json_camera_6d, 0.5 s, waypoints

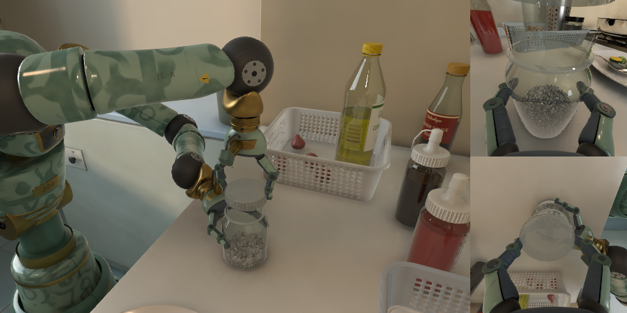R 15 47 460, 2 88 48, -94 -15 31, 53, tips 0 -34 96, 0 30 97. L 15 119 501, 58 52 -62, -81 30 -51, 63, tips 0 36 96, 0 -37 97. Camera 392, -2 -88 -48
{"right": {"position": [0.015, 0.047, 0.460], "rotation": [-0.343, 0.458, -0.820, -0.939, -0.151, 0.309], "gripper": 0.053, "thumb": [0.000, -0.034, 0.096], "index": [0.000, 0.030, 0.097]}, "left": {"position": [0.015, 0.119, 0.501], "rotation": [0.083, -0.799, -0.596, -0.808, 0.296, -0.509], "gripper": 0.063, "thumb": [0.000, 0.036, 0.096], "index": [0.000, -0.037, 0.097]}}

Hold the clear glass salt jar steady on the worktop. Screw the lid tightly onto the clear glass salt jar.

{"right": {"position": [0.013, 0.046, 0.460], "rotation": [-0.345, 0.457, -0.820, -0.938, -0.151, 0.311], "gripper": 0.038, "thumb": [0.000, 0.005, 0.082], "index": [0.000, -0.018, 0.068]}, "left": {"position": [0.015, 0.118, 0.501], "rotation": [0.083, -0.799, -0.596, -0.809, 0.296, -0.509], "gripper": 0.048, "thumb": [0.000, -0.001, 0.087], "index": [0.000, 0.016, 0.073]}}
